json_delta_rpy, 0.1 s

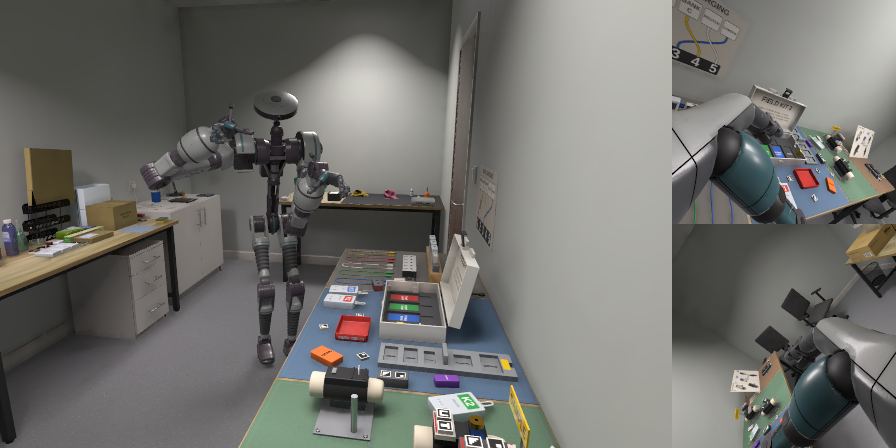R 669 -310 594, 87 46 -18, 44 -89 -13, 119, tips 21 -14 152, 30 130 154, 6 130 155. L 799 37 363, 72 -57 -40, -63 -77 -3, 119, tips 21 14 152, 30 -130 154, 6 -130 154. Base. Camera 2464 -561 626, -91 35 -22, 36 93 0

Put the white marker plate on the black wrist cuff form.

{"base": {"forward": 6.8, "left": -6.1, "turn_left": 0.3}}
